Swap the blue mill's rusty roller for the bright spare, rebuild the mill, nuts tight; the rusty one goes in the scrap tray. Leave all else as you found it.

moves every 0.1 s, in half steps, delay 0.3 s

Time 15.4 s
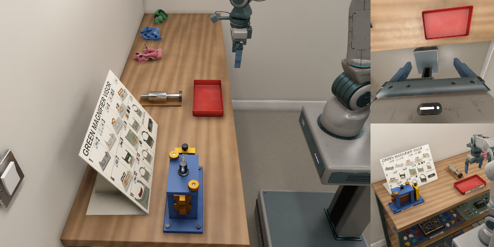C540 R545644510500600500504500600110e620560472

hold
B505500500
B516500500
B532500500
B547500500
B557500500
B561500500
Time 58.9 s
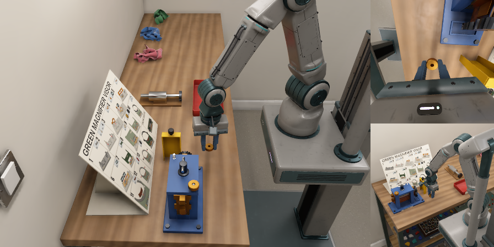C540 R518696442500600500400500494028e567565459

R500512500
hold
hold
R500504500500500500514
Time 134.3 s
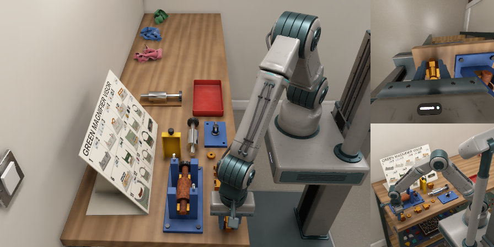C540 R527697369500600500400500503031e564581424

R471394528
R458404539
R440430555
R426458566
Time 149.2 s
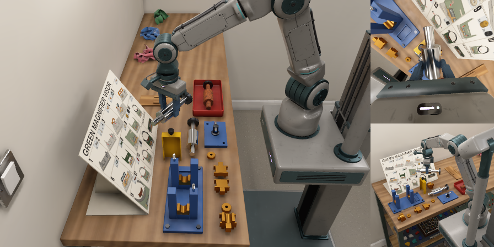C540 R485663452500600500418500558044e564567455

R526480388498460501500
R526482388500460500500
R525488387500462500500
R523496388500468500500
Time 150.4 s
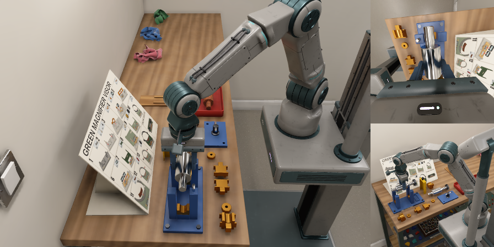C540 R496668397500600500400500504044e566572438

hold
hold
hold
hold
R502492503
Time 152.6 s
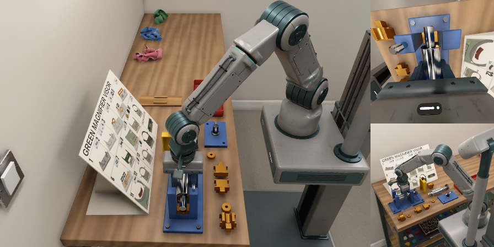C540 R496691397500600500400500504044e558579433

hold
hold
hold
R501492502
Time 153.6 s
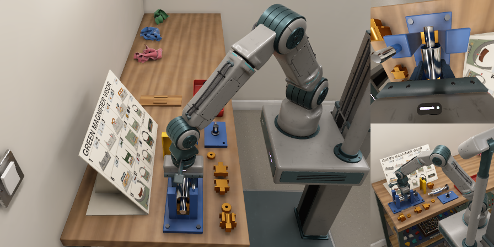C540 R496694398500600500400500504044e557580432

hold
hold
R501498502500500500519
hold
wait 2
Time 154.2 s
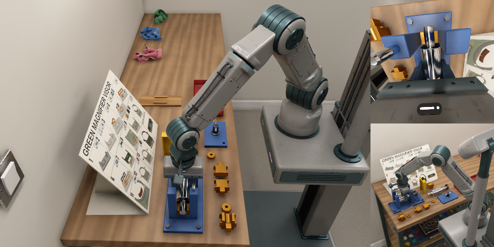C540 R496695397500600500400500504044e556581431

R503492501e507498496
R503472501e516490502
R500442500e523478514
R499414503e530470524
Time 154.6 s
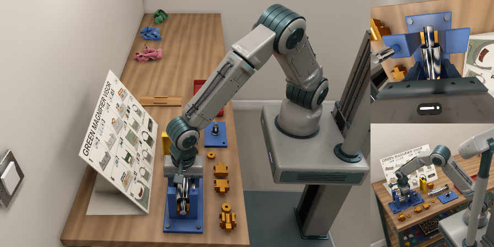C540 R496694398500600500400500504063e556580432

R508396495500500500468
R525394479
R543406463
R560426449
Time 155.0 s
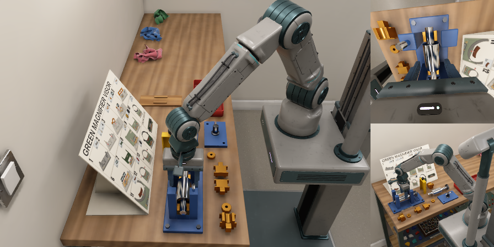C540 R496684398500600500400500504063e561577434

R572454437
R581484429
R579516430
R575540432
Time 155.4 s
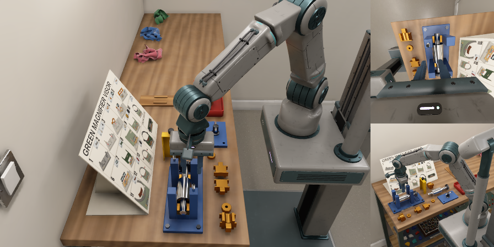C540 R503666391500600500400500504031e570571438

R565564442
R552584452e506524453
R538590466
R523584480
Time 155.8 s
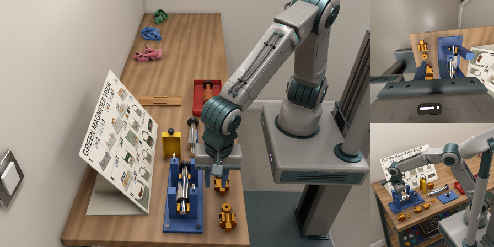C540 R519667378499600500400499504031e575570434

R512566490
R503546498
R502524499
R500510500
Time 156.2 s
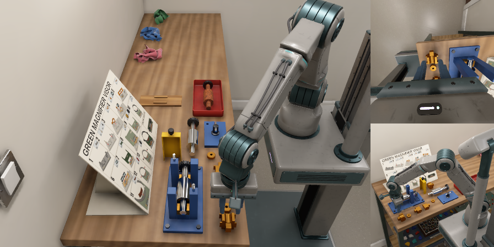C540 R527683370500600501400500504031e575575425

hold
hold
hold
hold
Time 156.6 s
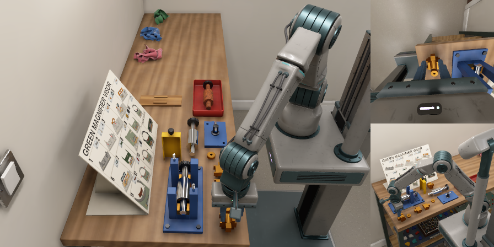C540 R528690370500600500400500504031e574577423

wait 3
R497500499
hold
R500500500
hold
hold
R497514495
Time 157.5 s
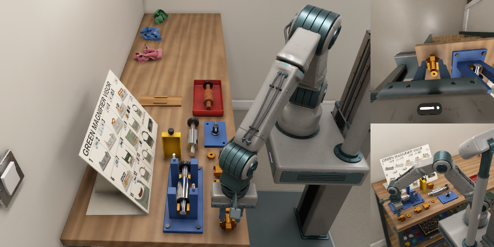C540 R528690369500600500400500504031e574578423

R495530492500502500500
R496542493
R499542498
R501536502
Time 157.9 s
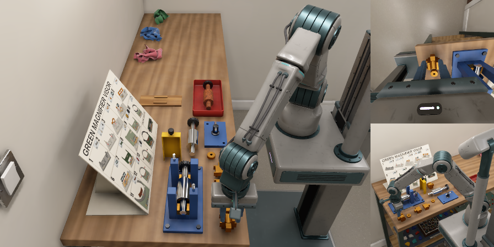C540 R528690369500600500400500504031e573578422

R501532502
R499524503
R500516507
R500508507
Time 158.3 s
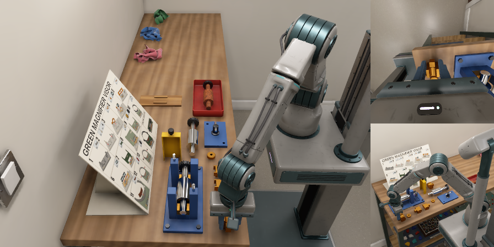C540 R527699368500600500400500505031e571582418

hold
hold
R498500501500500500469
hold
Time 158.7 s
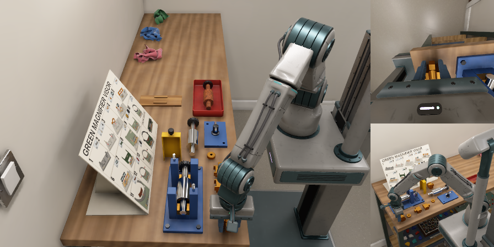C540 R527702369500600500400500504031e570583417

hold
hold
hold
hold
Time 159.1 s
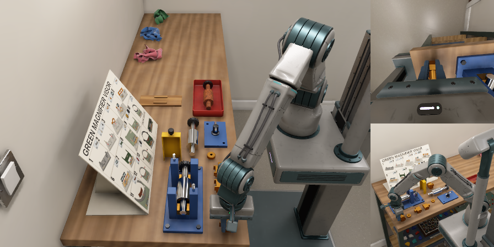C540 R527703369500600500400500504016e570583417

R501484502
R501464502
R498434501
R494410502e524468530
R485394503e523466535
R479392504e515470535
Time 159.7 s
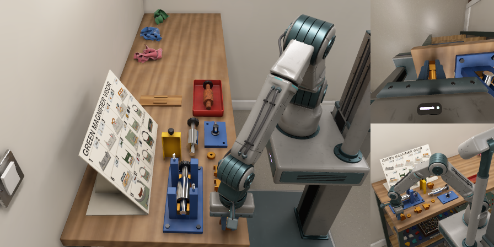C540 R527699369500600500400500505016e570582419

R467394507e506478532
R456400509
R444406510
R434416512
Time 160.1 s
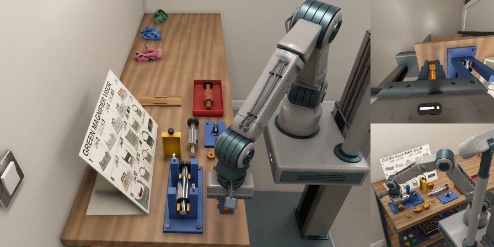C540 R525681370500600500400500504016e574575426

R419432514500498500500
R410450515
R416478514
R433500510
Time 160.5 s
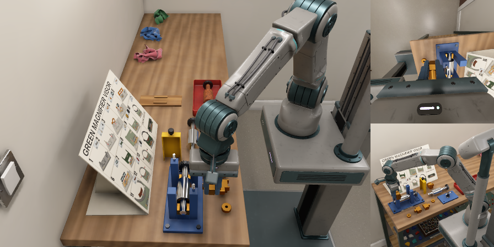C540 R512661372500600500400500504016e573573430

R459514507
R481516503
R494510502
hold
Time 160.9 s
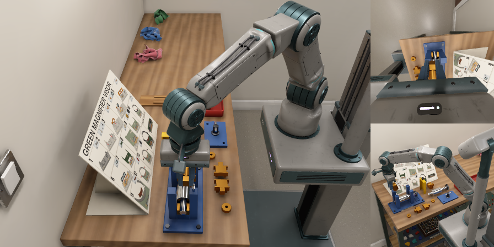C540 R497657374500600500400500504016e564578429

R501498502
hold
hold
hold
R500516500
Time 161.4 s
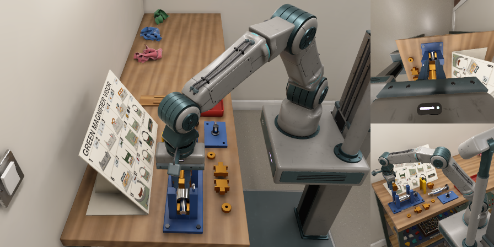C540 R495660374500600500400500504016e562579428

R500536500
R500548500502500499500
R500544500e496512483
R500538500
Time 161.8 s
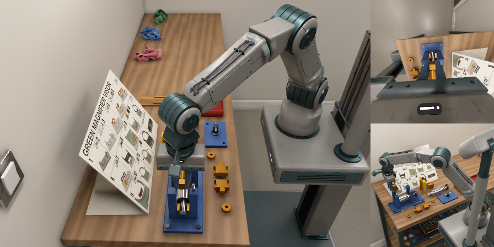C540 R495662374500600500400500504016e562579428

R500532500
R501518502
R501504502
hold
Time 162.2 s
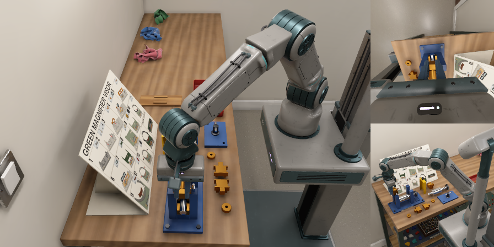C540 R495671374500600500400500503016e561582425

hold
R500512500
R500528500
R501542502
R501546502
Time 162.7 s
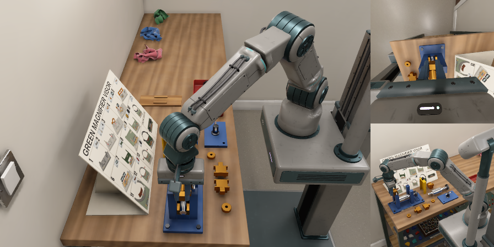C540 R495673374500600500400500504016e560582425

R501544502
R500540500
R500530500
R501520502
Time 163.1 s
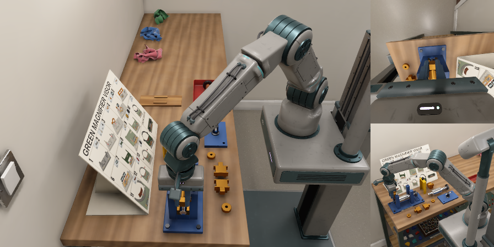C540 R495680374500600500400500504016e559584423

R501510502
hold
hold
R500500500500500500515
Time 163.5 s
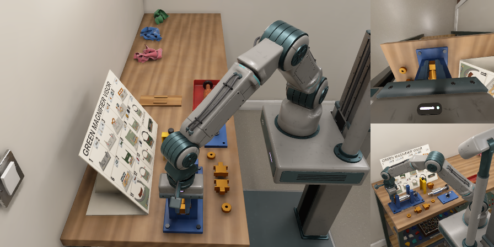C540 R495687374500600500400500504016e557587422

hold
hold
hold
hold
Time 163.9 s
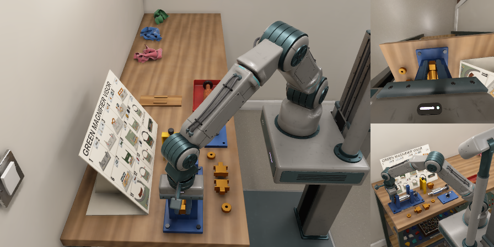C540 R495688374500600500400500504031e557587422

R501492497
R500484493
R500468493
R501452497
R501426502
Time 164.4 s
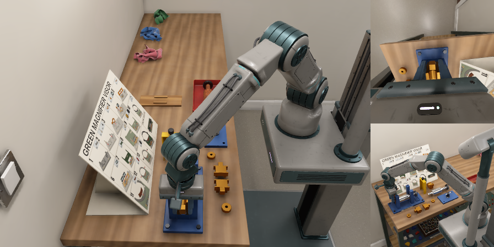C540 R495687374500600500400500504031e557587422

R499404506
R497402528
R493416556e523462540
R490438585
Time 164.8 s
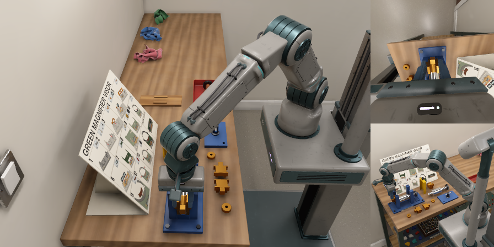C540 R495676373500600500400500504031e559584424

R488456600
R486476611
R485486614
R485496614
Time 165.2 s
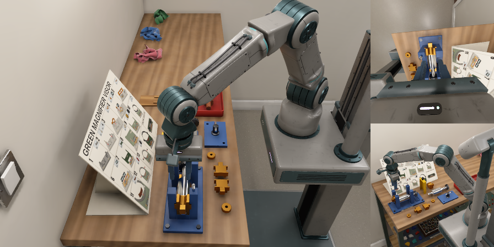C540 R494661383500600500400500504031e563577431

R485502614
R485510614
R485516614
R486522611
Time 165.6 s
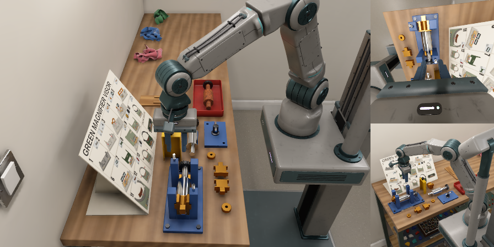C540 R491658408500600500400500504031e565570443

R485526610e496494527
R487532609e492498522
R487538606
R486546604
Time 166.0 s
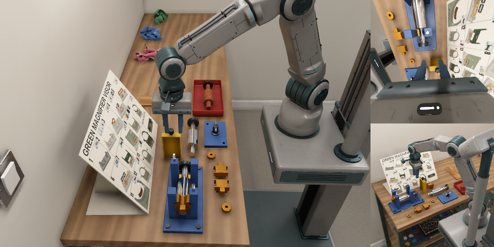C540 R488661430500600500400500504031e566567452

R486554600
R487566591
R491574582
R492576562
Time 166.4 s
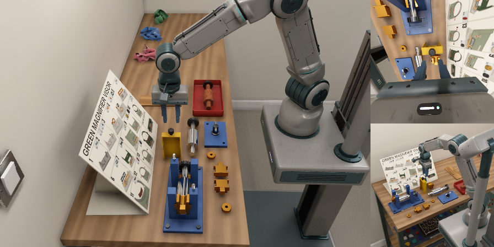C540 R485669451500600500400500503031e563568456

R494570539
R496552517
R500534507
R501516502
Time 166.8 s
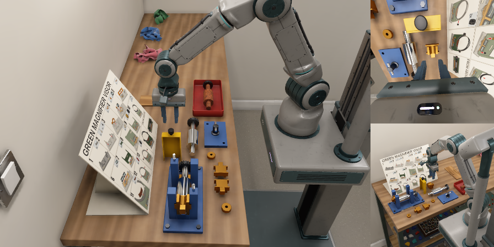C540 R483684466501600500400501504031e555571460

hold
hold
hold
hold
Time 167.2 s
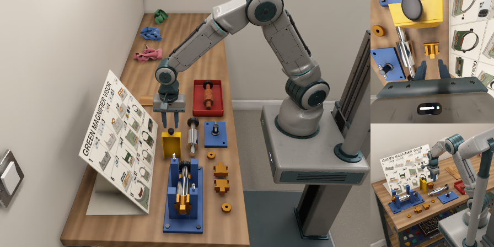C540 R483690468500600500400500504031e550574461

R499514503
R500530507
R500542507
R499542503
R500538500
R500532500
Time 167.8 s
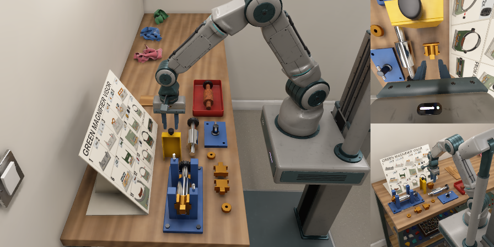C540 R483693468500600500400500504031e549575461

R501524497e489510490
R500516493
R500508493
hold
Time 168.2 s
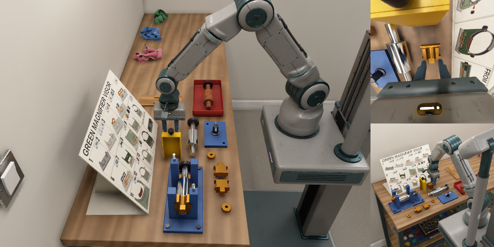C540 R483700468500600500400500504031e544578461

hold
R500498500500500500469
hold
R500500500
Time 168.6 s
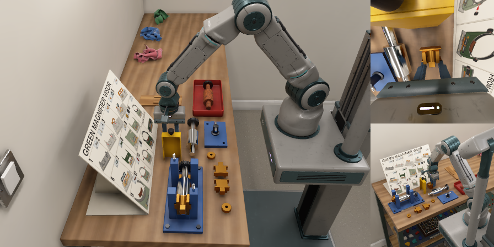C540 R483703467500600500400500504031e543580459

hold
hold
hold
R500482500
R500458500
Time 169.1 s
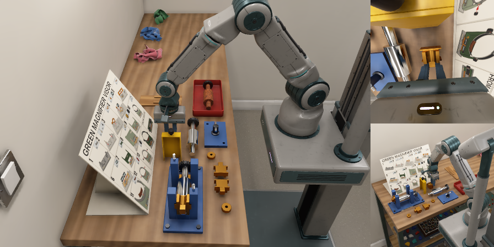C540 R483702467500600500400500504016e543579459

R501422497
R505396492498500501500
R505382485
R506382477
R510388463
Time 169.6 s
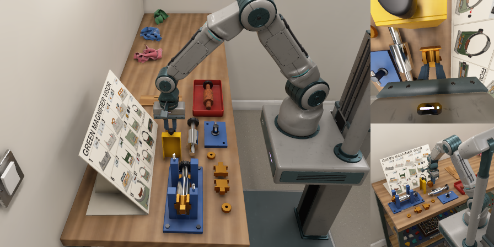C540 R483698467501600500400501504016e547576460

R514392448
R519406430
R523422417
R526448400e534490478
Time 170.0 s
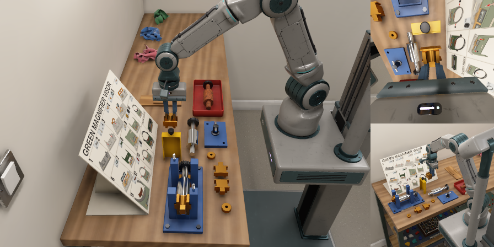C540 R484672463500600500400500504016e560568461

R528466392e525496472
R532490387
R530504388
R528514399
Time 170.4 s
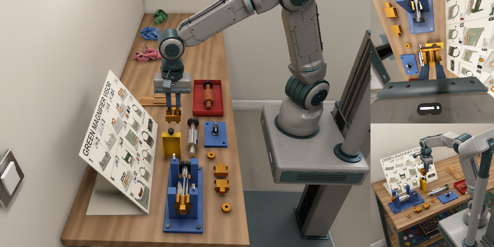C540 R489657447500600500400500504016e570564459

R523518414
R516516440
R510510463
R505502485
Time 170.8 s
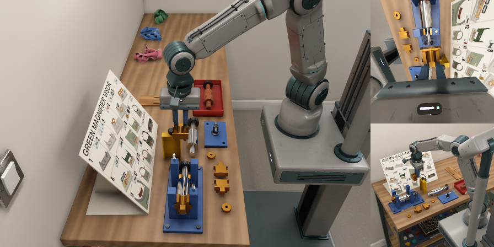C540 R494656427500600500400500504016e572565453

hold
hold
hold
R500498500
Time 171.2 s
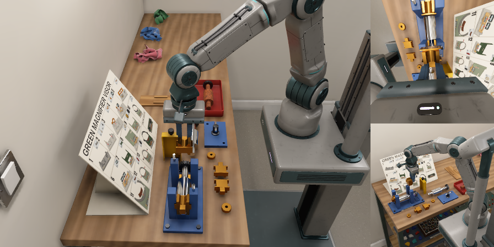C540 R497659416500600500400500504016e571566450

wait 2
R498516501
R498534501
R498548501
R499544498
R500538500
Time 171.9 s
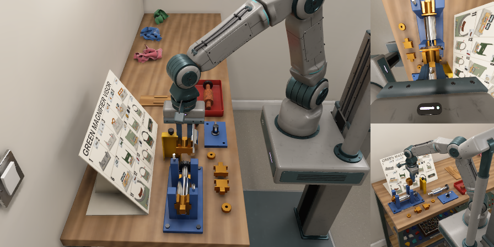C540 R497660416500600500400500504016e571566450

R500532500
R501518502
hold
hold
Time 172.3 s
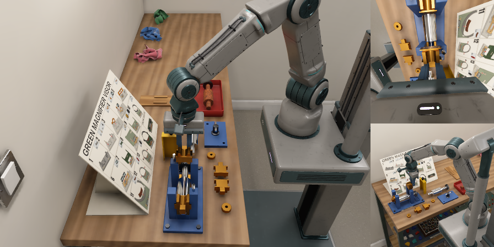C540 R497670416500600500400500504016e567568447

hold
R501510502
R501526502
R501542502
R501548502
